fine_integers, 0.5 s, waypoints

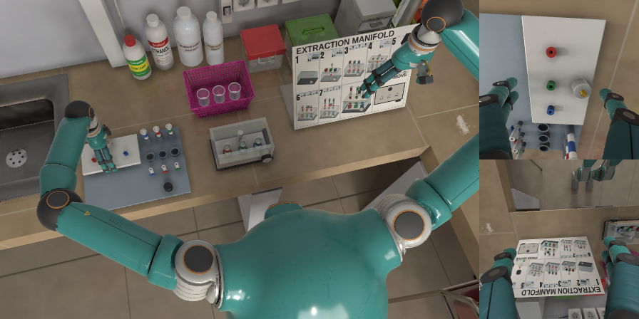R 386 -334 386, 0 1 -100, 0 100 1, 126, tips 0 -75 146, 12 74 147, -12 74 147. L 541 464 59, -1 -2 -100, 100 0 -1, 124, tips 0 71 145, 12 -70 147, -12 -70 146. Base. Camera -47 169 1156, 38 -10 -92, -23 -97 1
38609,-33370,38598,-11,-31393,-142,12610,0,-7489,14558,1152,7363,14674,-1151,7363,14674,54069,46424,5919,22215,22143,-312,12376,0,7093,14530,1152,-6959,14653,-1151,-7027,14628,0,0,0

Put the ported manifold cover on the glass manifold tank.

38601,-33336,38605,5,-31431,-6,12610,0,-7488,14559,1151,7361,14675,-1152,7361,14675,54111,46680,3626,22172,22188,55,12437,0,7059,14528,1151,-6996,14641,-1152,-7026,14632,14,-11,0
